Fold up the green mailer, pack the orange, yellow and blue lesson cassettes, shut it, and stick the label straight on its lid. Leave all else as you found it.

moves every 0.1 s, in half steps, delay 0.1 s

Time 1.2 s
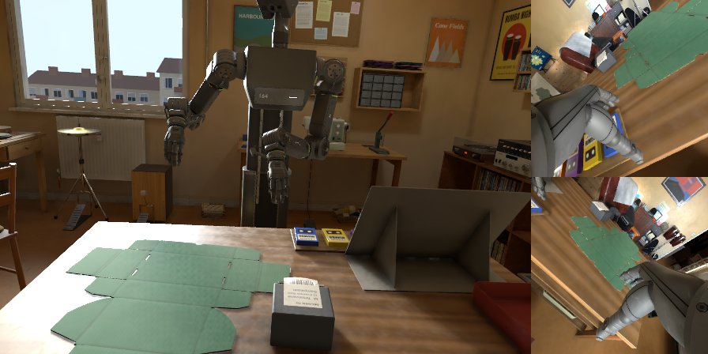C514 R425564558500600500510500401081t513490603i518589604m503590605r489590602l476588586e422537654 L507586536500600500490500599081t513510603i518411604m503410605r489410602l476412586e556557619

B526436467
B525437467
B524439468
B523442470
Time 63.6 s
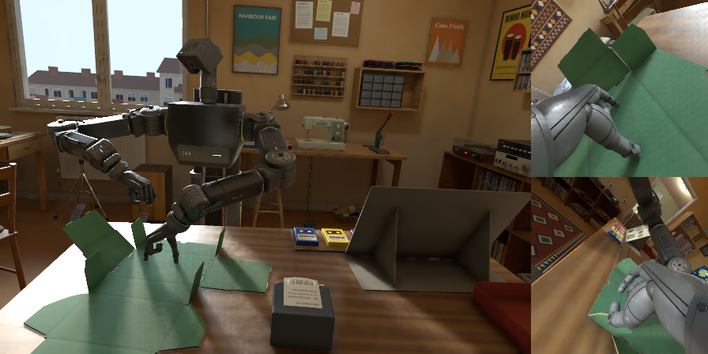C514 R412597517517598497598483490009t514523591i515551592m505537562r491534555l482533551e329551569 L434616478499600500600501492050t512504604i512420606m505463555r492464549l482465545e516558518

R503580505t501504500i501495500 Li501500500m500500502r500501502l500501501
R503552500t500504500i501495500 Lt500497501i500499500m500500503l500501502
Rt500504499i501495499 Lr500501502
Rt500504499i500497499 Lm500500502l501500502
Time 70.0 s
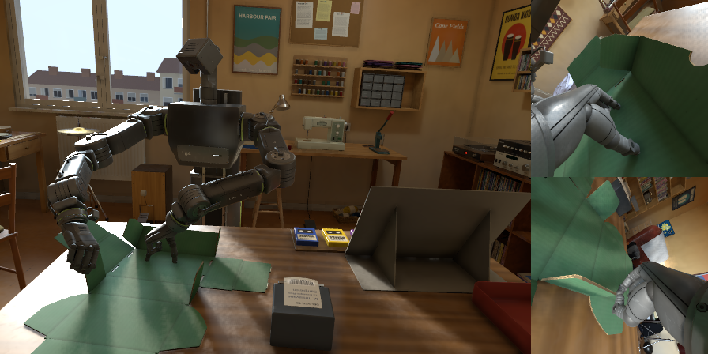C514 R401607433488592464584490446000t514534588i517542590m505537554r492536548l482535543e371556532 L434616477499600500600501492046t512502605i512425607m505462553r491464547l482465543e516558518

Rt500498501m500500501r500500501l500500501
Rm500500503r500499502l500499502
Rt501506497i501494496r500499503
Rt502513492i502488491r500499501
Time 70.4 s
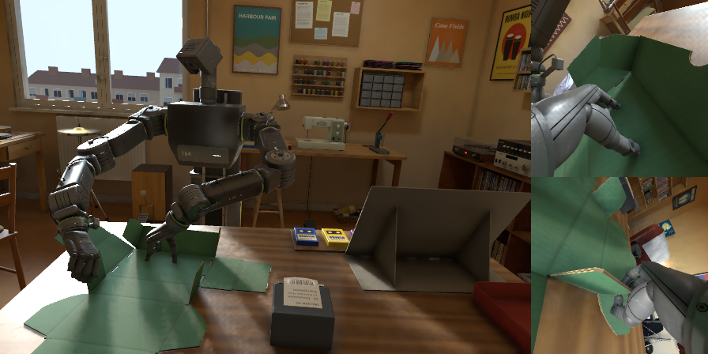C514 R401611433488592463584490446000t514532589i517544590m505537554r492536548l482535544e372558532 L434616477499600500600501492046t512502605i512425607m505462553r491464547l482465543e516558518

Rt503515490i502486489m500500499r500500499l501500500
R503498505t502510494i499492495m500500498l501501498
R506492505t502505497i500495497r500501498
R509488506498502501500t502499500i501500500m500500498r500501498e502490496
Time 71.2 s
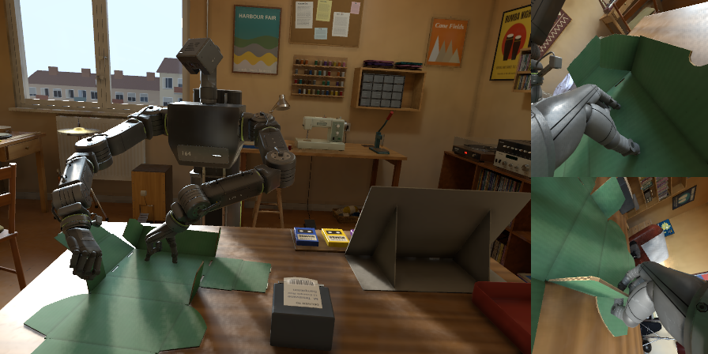C514 R402609434487592463583490446000t514533589i517543591m505538553r492536547l482535543e370556533 L434616477499600500600501492046t512502605i512425607m505462553r491464547l482465543e516558518

R506490525t502513492i502489491m500500502r500499501l500499501
R507480527t504515490i502487489m500500499r500500499l500500499
R506470533i500490492m500500498 L508522504
R507466537i503487490m500500498
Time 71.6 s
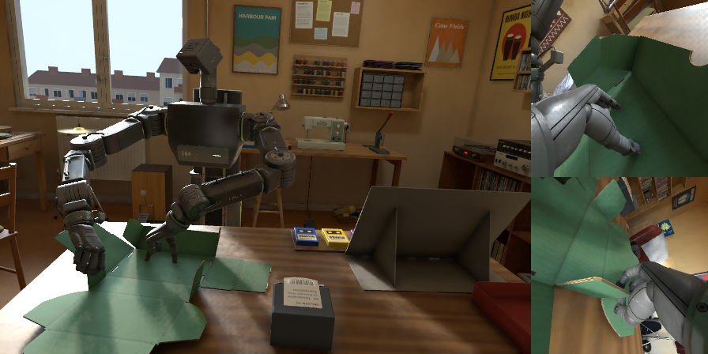C514 R402607438487592463583490446000t510536588i517541589m505537555r492535549l482534544e363554535 L434616477499600500600501492046t513502605i513425607m505462553r491464547l482465543e516558518

R507466544t507511493i503488491m500500498r499501498l500501499
R509468550t507513491i503487489
R509474557t507511494i502490493
R510480559t507512494i502491494
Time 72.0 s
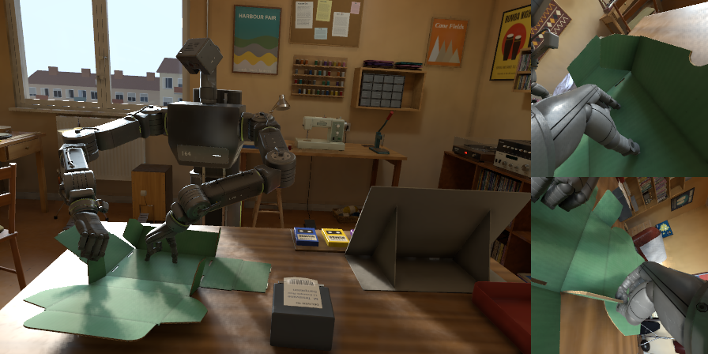C514 R403602443487592462583490446000t510540586i518535586m506537553r491536547l482535543e357551537 L434616477500600500600500492046t512502605i512425607m505462553r491464547l482465543e516557518

R510486562
R510494562i502491493
R510500562t508511494i502490493e465496527
R510506559e472498523
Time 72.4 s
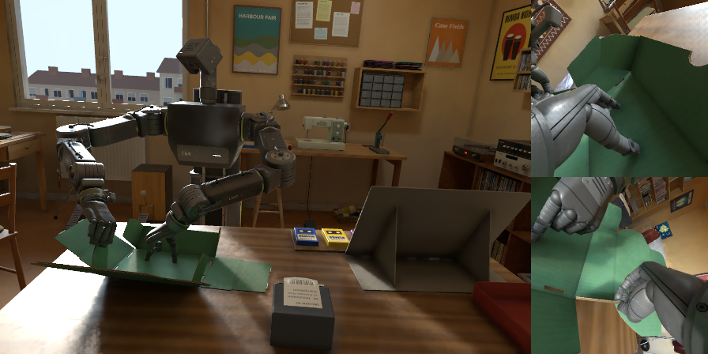C514 R404599453487592462583490446000t509543586i518534586m506537553r491536547l481535543e350548542 L434616477500600500600500492046t512502605i512425607m505462553r491464547l482465543e516557518

R511514556t508511493
R510518552t505494504i498509505r500500501
R509522547m500500504r500499503l501499503
R509524540m500499506r500498505l501498504
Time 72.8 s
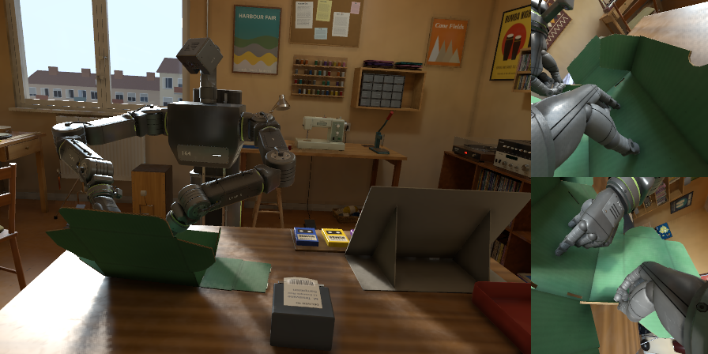C514 R405599462487592462583490446000t509543587i518534588m506537553r491536547l481535543e345548546 L434616478500600500600500492046t512502605i512424607m505462553r491464547l482465543e516557518

R506522530m500499507r500498506l501498505
R504516519m500500505l500499504
R503510510m500500503r500500503
Rm500500502
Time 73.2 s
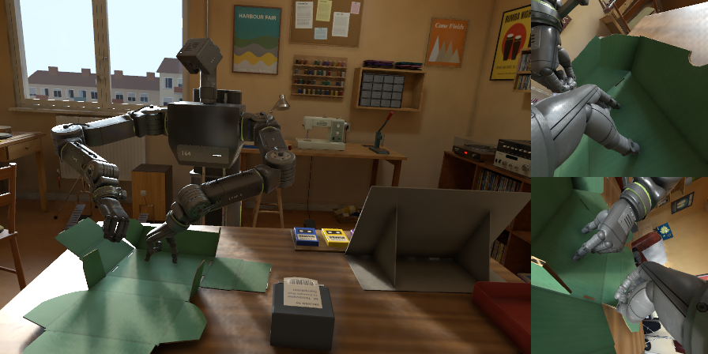C514 R406602467487592463583490446000t509540588i517538590m506536560r491534553l482533548e343550549 L434616478500600500600500492046t512502605i512424607m505462553r491464547l482465543e516558518

Rt505496502i500505502l500500501
Rr500500501
Rt504495502
Ri500506503
hold
Rt503495502
R504504502i501506502
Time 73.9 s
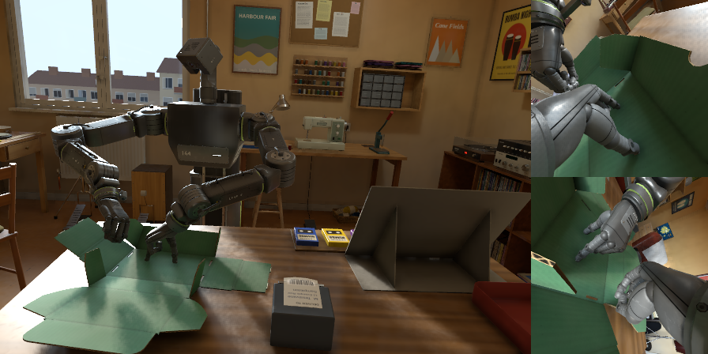C514 R406603468487592463583490446000t510539588i517539590m506536562r491534555l482533550e343550549 L434616478500600500600500492046t512501605i512424607m505462553r491464547l482465543e516557518

hold
Rt503496502i501505502
Rt503498500i501502500m500500499r500500499l501500499
Rt502503498i501496498m500500498r500500498l501500498
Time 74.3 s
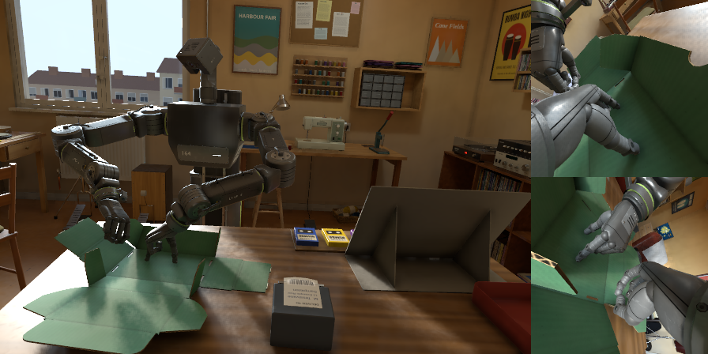C514 R406603468487592463583490446000t512535589i518544591m506536562r491534555l482533550e343550549 L434616478500600500600500492046t512501605i512424607m505462553r491464547l482465543e516557518

Rt502510493i502490493m500500497
Rt504516489i503486489m500500497r500500498l501500498
R502488496t503511493i503491494m500500497r500500498l501500498
R500462486t503506496i503496497m500500497r500500498
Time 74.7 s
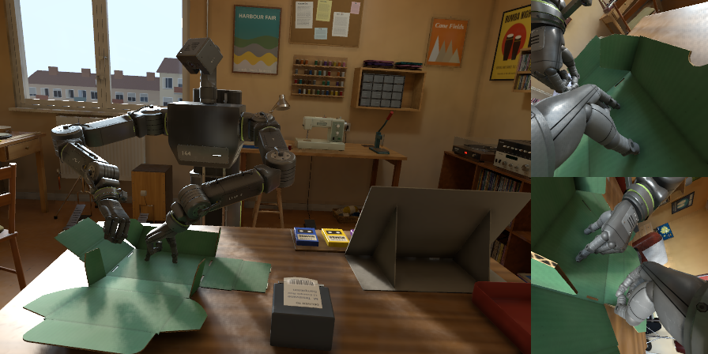C514 R406603468487592463583490446000t510536588i516543590m506536558r491534553l483533547e343550549 L434616478500600500600500492046t512501605i512424607m505462553r491464547l482465543e516557518

R496442463499500498500t503500500i503500500r500500498l500500498
R492442434498498497500t502500500i502501500m500500497r500500498l500500498
R485452407497496495500m500501498r500500498
R484464391495496493500m500501500r500501499l500501499
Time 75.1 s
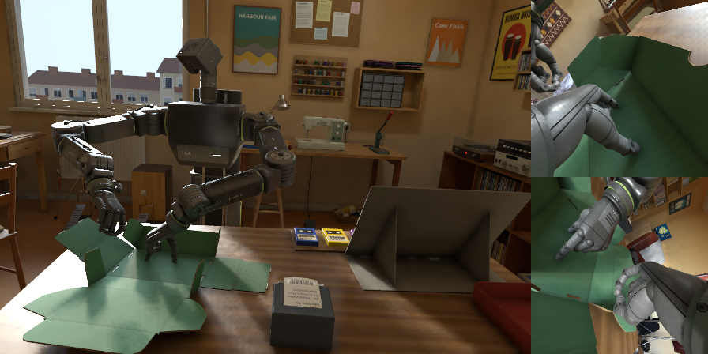C514 R405594461488592462584489446000t512536589i519543590m506536555r492534550l482533545e344546547 L434616478500600500600500492046t512501605i512424607m505462553r491464547l482465543e516558518

R480478386494496492500l500501500
R480492386493496493500t502506496i501494497m500500502r500501501l500501501
R483524404493498493500t503512492i502488492m500500501r500501500
R490562438t503513491i501488492m500500498r500501498l500501499
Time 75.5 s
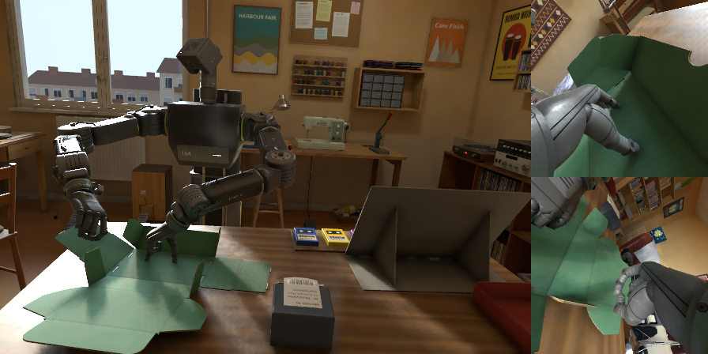C514 R401591439494591459585483449000t512539587i520541589m506537556r492535550l482534545e358548537 L434616477500600500600500492046t512501605i512424607m505462553r491464547l482465543e516557518

R496586471t502506496i499494497
R499588491t503498501i502503502
R501568504t503494504i502508505l500500499e525536497
R504542517t503495503m500500502r500500502l501499501
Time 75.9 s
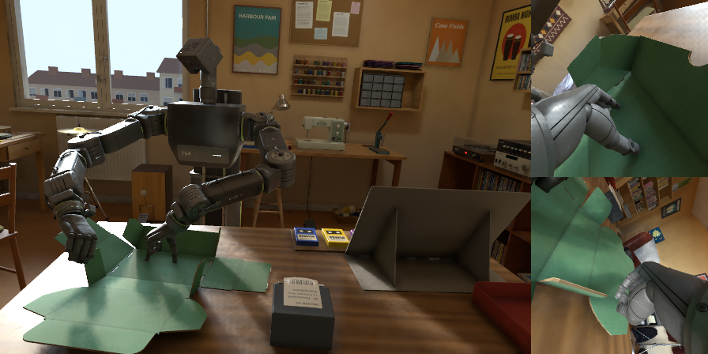C514 R400603435495591458584482449000t509539587i517539588m506537554r492535548l482535544e364555535 L434616477500600500600500492046t512501605i512424607m505462553r491464547l482465543e516557518

R505518524t502497502i501504502m500500503r500499502l501499502
R506506525t501499500
R506496525t502507496i499492495r500500501
R505488524t504514491i502487490
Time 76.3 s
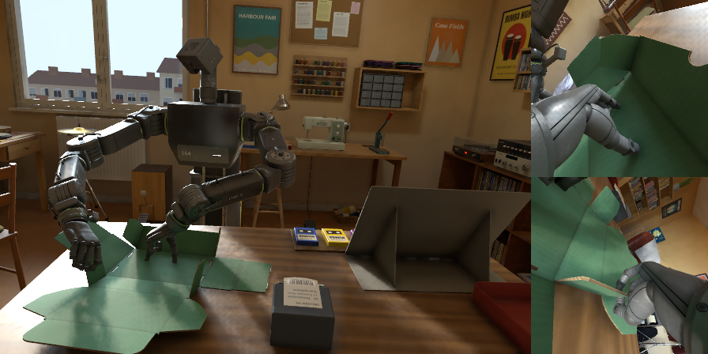C514 R400606438494590458584482449000t512536589i519544591m506537557r492535550l482534546e362556537 L434616477500600500600500492046t512501605i512424607m505462553r491464547l482465543e516557518

R505486521t504516489i504485488m500500498r500501498l500501499
Rt504512493i505489493l500500498
R504496509t503507496i503493496m500500498l500500498
Rt502502499i503498499m500500498r500501498l500500498
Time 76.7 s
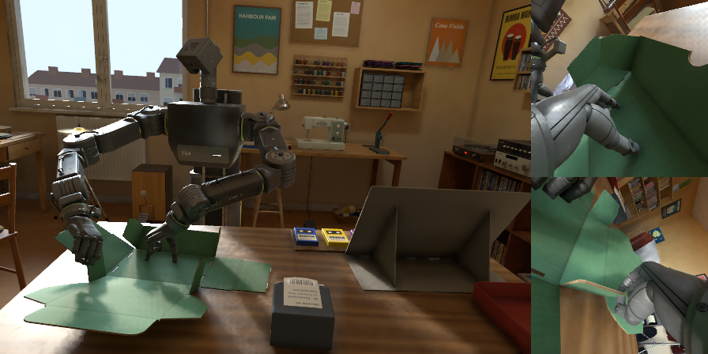C514 R400604441494590458584481449000t511536589i516543591m506537555r492535549l482534544e358555538 L434616477500600500600500492046t512501605i512424607m505462553r491464547l482465543e516557518

Rt502500500i503500500m500500498
Rt503506497i503495497m499500500r499500500l500501500
Rt503508496i502490494
Ri500491495m500501500r499500500
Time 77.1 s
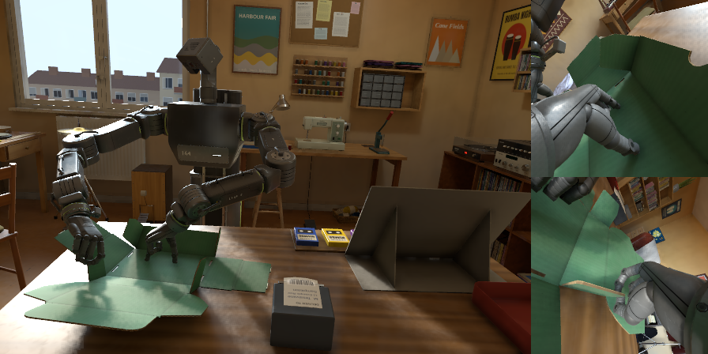C514 R400604441494591458584482449000t512538588i520541590m505537554r491536548l482535543e358555538 L434616477500600500600500492046t512501605i512424607m505462553r491464547l482465543e516557518

Ri499492496r500500499
Rt505502500i501499499
Rt505501501i501500500m500499502r501499501l501499501
Rm500499504r500499503l501499502
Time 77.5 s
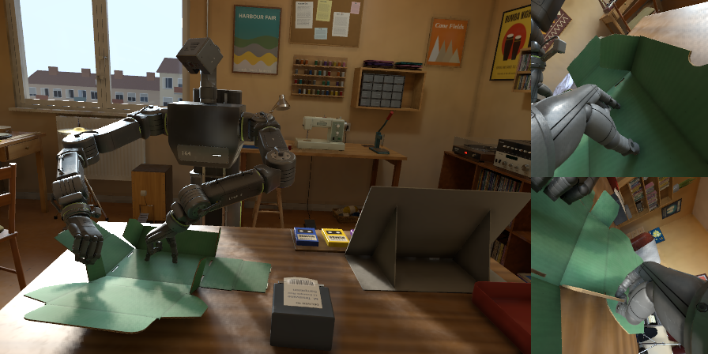C514 R400604441494591458584482449000t510538589i518540590m506538554r491536548l482535544e358555538 L434616477500600500600500492046t512501605i512424607m505462553r491464547l482465543e516557518

Rt505506498i500495497r500499503
Rm500500501
Ri500495497
Rt505501500i501499499
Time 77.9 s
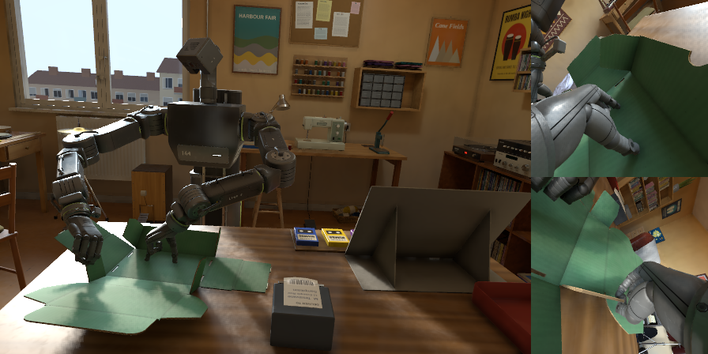C514 R400604441494591458584482449000t509538589i516541591m506537557r491535551l482534546e358555538 L434616477500600500600500492046t512501605i512424607m505462553r491464547l482465543e516557518

Rt505499500i501501499m500500501l500500501
Rt504498500i500502500m500500502r500500502l500499502
Ri500502500m500500503l500499502
Rt504499500i500501500
Rt504500500m500500501
R503500505i501500500m500500499r500500499l500501499
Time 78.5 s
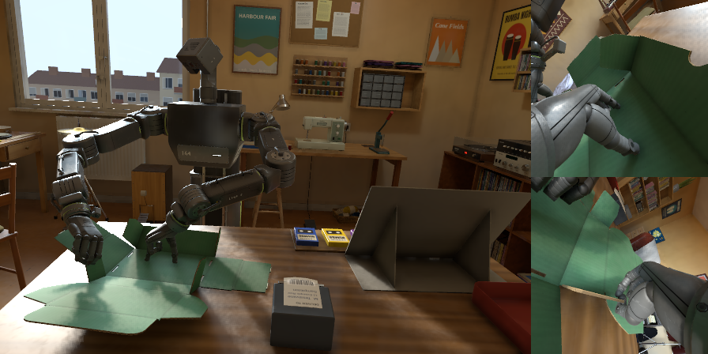C514 R400604441494591458584482449000t510537588i517542590m506537559r492535552l482533548e358555538 L434616477500600500600500492046t512501605i512424607m505462553r491464547l482465543e516557518

R505498511
R507494517i501501500m500500498
R509490526500498500500i500501500r500500499
R510488532499498498500t503500500
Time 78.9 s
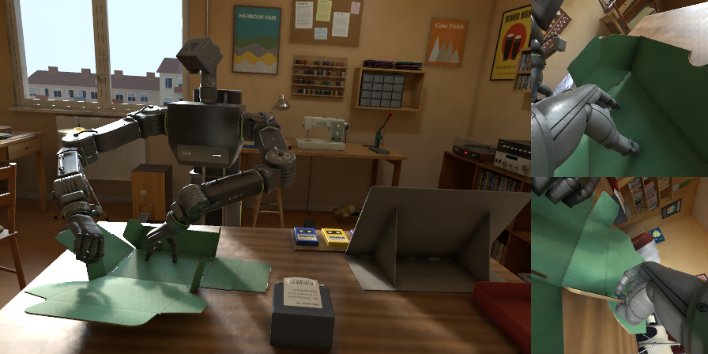C514 R401604442494590458584482449000t510537588i518542590m506537558r492535552l482534547e357554539 L434616477500600500600500492046t512501605i512424607m505462553r491464547l482465543e516557518

R512488538t504506496i500493495
R516490543t506512492i503488491m500500499r500500499l501500499
R515492546499498496500t507513490i504487490m500500498r500501498l501501498
R516494547t508513491i505486489m500500498e470494524
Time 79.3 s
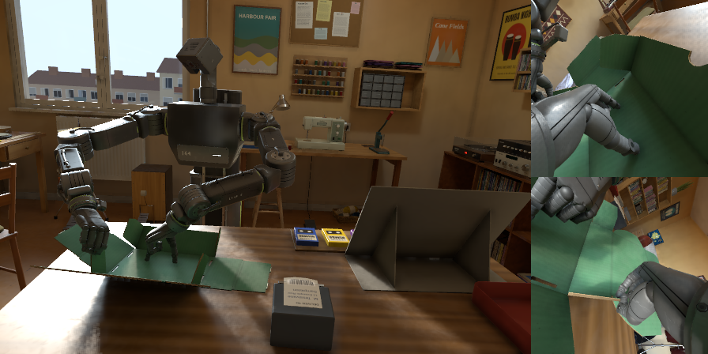C514 R402601449496590457584480450000t509541586i517538587m506537556r492535550l482534546e351552543 L434616478500600500600500492046t512501605i512424607m505462553r491464547l482465543e516557518

R516498547498498494500t508511493i504489492m500500498r500501498l500500498
R516502547497498495500t508511494i503491494m500500498r500501498l500500498
R515508546497498495500
R515512546t508511494i503491494m500501498r500501498
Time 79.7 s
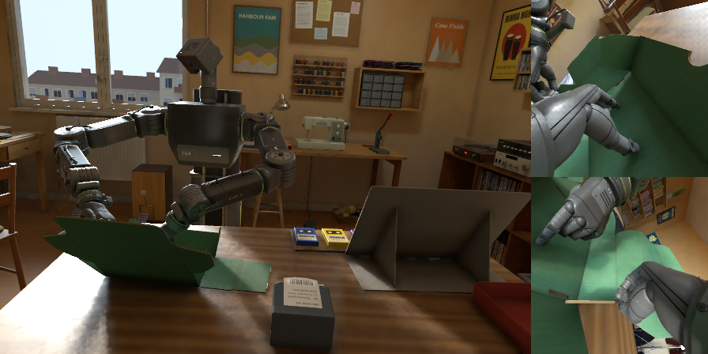C514 R404599455499589455584477451000t509542586i518535586m506537554r492536548l482534544e347551545 L434616478500600500600500492046t512501605i512424607m505462553r491464547l482465543e516557518

R514516544500498497500l500501499
R515520541i503490493
R512522538t508511494i502490492
R512524533
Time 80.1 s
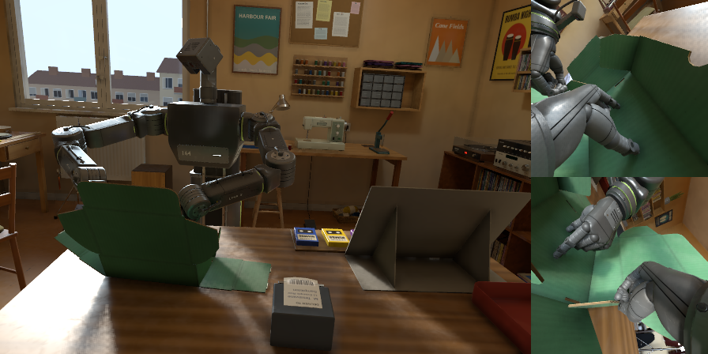C514 R406600461500589454584475452000t509543586i518534587m506538552r492537547l482535542e343552549 L434616478500600500600500492046t512501605i512424607m505462553r491464547l482465543e516558518

R509524526
R508524521
hold
hold
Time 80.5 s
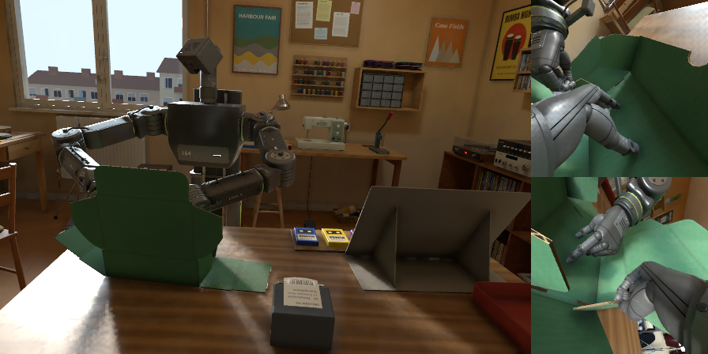C514 R407602466500589454584475452000t509545586i518533587m506538552r492537547l482535542e341554552 L434616478500600499600500492046t512501605i512424607m505462553r491464547l482465543e516558518

hold
hold
L508488504t501494501i501502500m500500501r500501501l500500501
L515454507501498502500t501498501i501498500m500501503r500502502l501501502e511474495
L535418512501496509500t502506500i501491498m500500505r500501502l500501503e544460500
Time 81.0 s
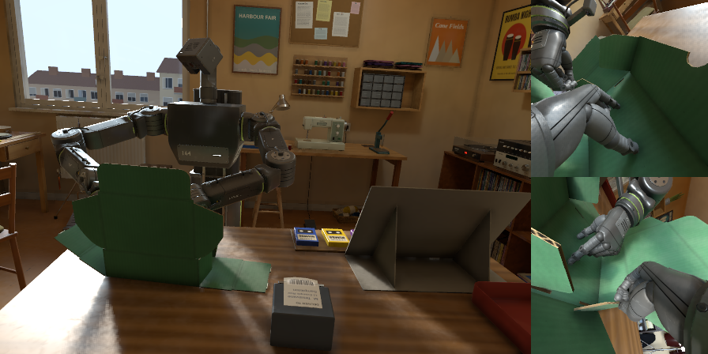C514 R407602466500589454584475452000t509545586i518533587m506538552r492537547l482535542e341554552 L434616478500600500600500492042t512498605i512426607m505462553r491464548l482465543e516558518

L559394514502494516500t500513498i500485496m500502507r500501504l500501504
L580390516502492520500m500501506l500501503
L593392517502490523500i500493498m500500505
L598396516502490523500r500500502l500500501
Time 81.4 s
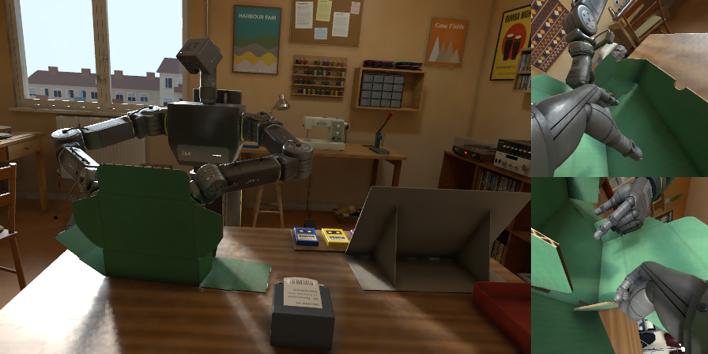C514 R407602466500589454584475452000t509545586i518533587m506538552r492537547l482535542e341554552 L445596480490599500599510497058t512510603i513415605m505464561r491466552l482467548e534550522

L592404515502490523500l500500501
L567434511502494516500r500500502l500500501
L536466506503496510500l501500501
Lr500500502l501500501
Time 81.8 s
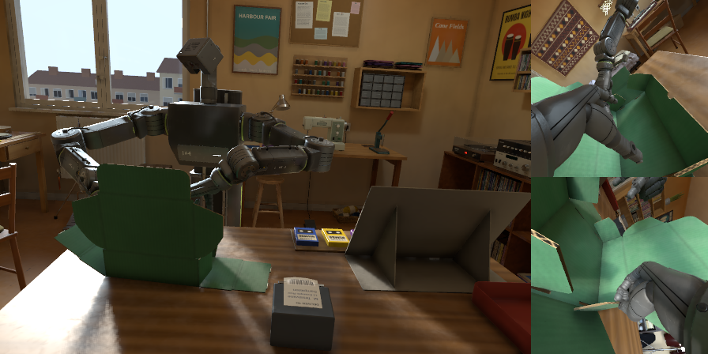C514 R407602466500589454584475452000t509545586i518533587m506538552r492537547l482535542e341554552 L457584482479598499598521502061t512510603i513411604m505463563r491466554l482467549e547547529

hold
Ll500500501
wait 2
Lt506497501i500497499m500500501r500501500
Lt532477501i502492497m499497516r500501507l501501502
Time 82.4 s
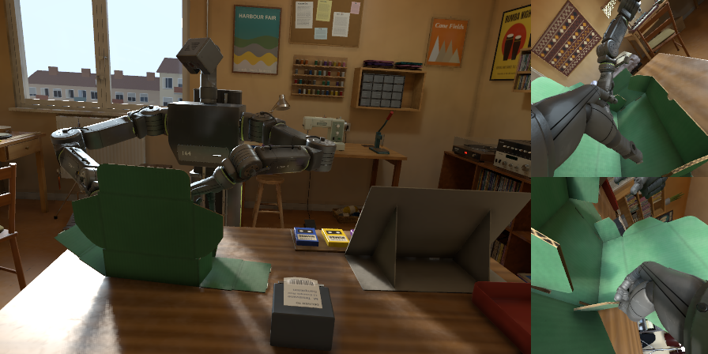C514 R407602466500589454584475452000t509545586i518533587m506538552r492537547l482535542e341554552 L457583482479598500598521502061t512510603i513411604m505463563r491466555l482467550e547547529

Lt549451489i506479488m498474539r499490532l499499516
Lt543430472i508475483m498430535r495452545l493479535
Lt510425460i508477481m499414508r494416521l485443528
Lt487445468m500436488l485431504
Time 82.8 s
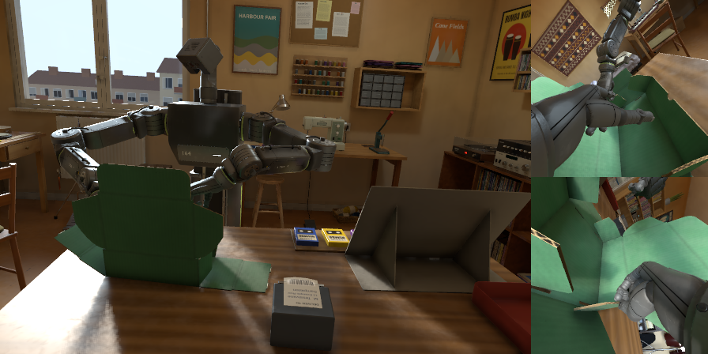C514 R407602466500589454584475452000t509545586i518533587m506538552r492537547l482535542e341554552 L457583482479598500598521502038t566456588i519390593m503420607r489443598l481459577e547547529

Ri503492492 Lt482470481i502493492r498458484l489450487
Rt508509494 Lt489489494m501491492
Lt494496499i500497496m500495494r500493493l500495495
L518512504496498508500e506506505
